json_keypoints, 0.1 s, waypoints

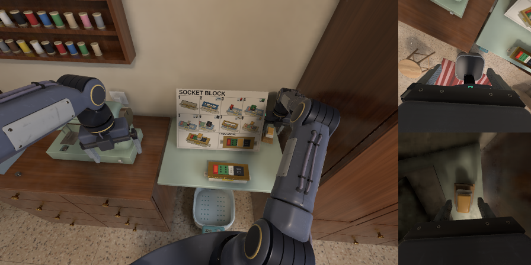R 560 -558 844, 0 0 -100, -44 -90 -1, 62. L 439 121 1094, 0 0 -100, 0 -100 0, 110. Base. Camera 81 -24 1548, 62 -19 -76, -28 -96 1
{"right": {"points": [559.7, -558.7, 964.5, 577.7, -521.5, 844.7, 542.0, -594.8, 844.3]}, "left": {"points": [438.9, 120.9, 1214.4, 438.5, 55.9, 1094.5, 438.8, 185.9, 1094.4]}, "base": [0.0, 0.0, 0.000]}

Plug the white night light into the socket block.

{"right": {"points": [560.3, -559.4, 956.8, 578.5, -522.3, 837.0, 542.7, -595.5, 836.7]}, "left": {"points": [438.7, 121.4, 1214.1, 438.5, 56.3, 1094.2, 438.7, 186.3, 1094.0]}, "base": [0.0, 0.0, 0.001]}
